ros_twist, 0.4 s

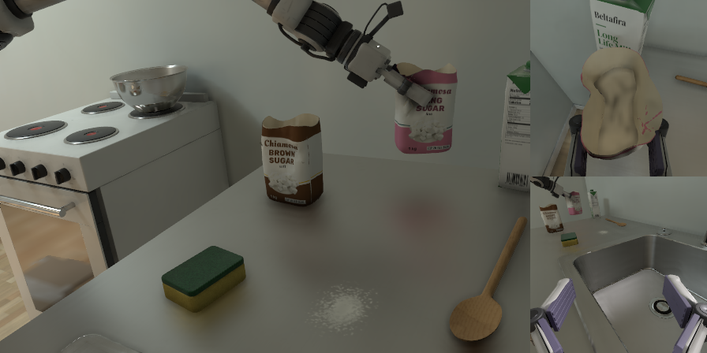R 615 -357 1008, 52 85 -7, 85 -53 -4, 96. L 812 576 1069, 81 16 -57, 19 -98 -1, 39. Camera 1024 -261 1272, -52 77 -37, 85 52 -11

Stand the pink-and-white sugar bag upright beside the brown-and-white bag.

right_twist: {linear: {x: -0.001, y: 0.001, z: 0.001}, angular: {x: 0.00, y: 0.00, z: 0.00}}
right_gripper: {position: 0.096}
left_twist: {linear: {x: -0.199, y: -0.036, z: -0.024}, angular: {x: 0.02, y: -0.01, z: -0.60}}
left_gripper: {position: 0.033}
